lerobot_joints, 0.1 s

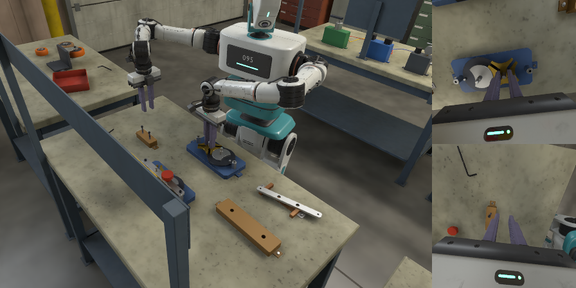R joints 102 69 -94 114 96 -94 -33, 403 -327 128, 0 0 -100, -98 21 0, 27. L joints 99 10 -103 102 96 -77 78, 370 -17 57, 0 0 -100, -23 -97 0, 20. Torso joints 374. Base. Camera 1233 588 862, -66 -44 -61, -58 82 3
{"right_j1.pos": 101.6, "right_j2.pos": 68.9, "right_j3.pos": -94.4, "right_j4.pos": 113.7, "right_j5.pos": 96.4, "right_j6.pos": -94.4, "right_j7.pos": -32.9, "right_grip.pos": 21, "left_j1.pos": 98.6, "left_j2.pos": 9.8, "left_j3.pos": -102.9, "left_j4.pos": 102.5, "left_j5.pos": 96.2, "left_j6.pos": -77.3, "left_j7.pos": 77.9, "left_grip.pos": 16, "t1.pos": 373.8, "forward.pos": 0.0, "left.pos": 0.0, "turn_left.pos": 0.0}

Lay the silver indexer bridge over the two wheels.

{"right_j1.pos": 101.5, "right_j2.pos": 69.0, "right_j3.pos": -94.4, "right_j4.pos": 113.8, "right_j5.pos": 96.4, "right_j6.pos": -94.3, "right_j7.pos": -32.8, "right_grip.pos": 21, "left_j1.pos": 100.4, "left_j2.pos": 10.0, "left_j3.pos": -102.4, "left_j4.pos": 102.6, "left_j5.pos": 98.0, "left_j6.pos": -77.8, "left_j7.pos": 77.6, "left_grip.pos": 16, "t1.pos": 374.4, "forward.pos": 0.0, "left.pos": 0.0, "turn_left.pos": 0.0}
